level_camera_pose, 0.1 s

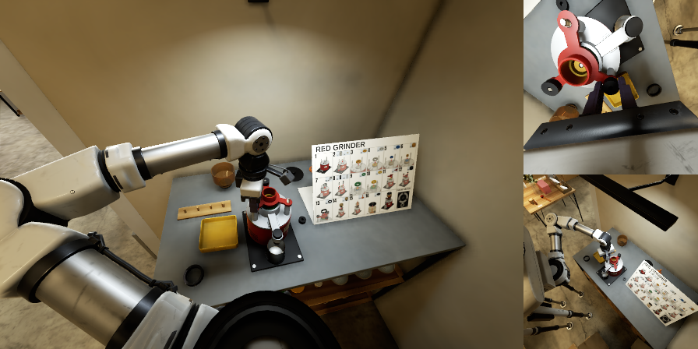R -20 430 329, 0 100 -1, -13 -1 -99, 27. Base. Head 4 44. Camera 629, 0 69 72, 100 0 0
R495608332500600499487499401027 B500500500 E500500

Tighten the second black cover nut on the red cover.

R495608332500600499460499408022
